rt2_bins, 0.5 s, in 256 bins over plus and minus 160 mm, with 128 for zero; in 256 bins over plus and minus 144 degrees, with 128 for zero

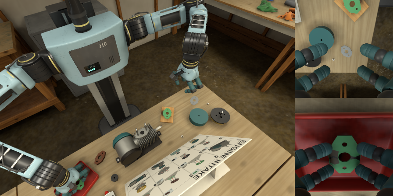R 435 -332 9, 0 0 -100, -40 92 0, 29, tips 19 -22 109, 19 23 109, -19 24 109, -19 -22 109. L 409 264 215, 0 0 -100, -100 0 0, 40, tips 18 28 112, 19 -28 112, -19 -28 112, -19 28 112. Base. Camera 706 -87 723, -54 28 -79, 54 84 -7

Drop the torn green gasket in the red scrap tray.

0 128 128 123 128 128 128 223 128 127 129 128 129 128 128 129 129 128 126 129 128 128 128 128 128 128 164 128 128 128 128 128 128 128 128 128 128 128 128 128 128 128
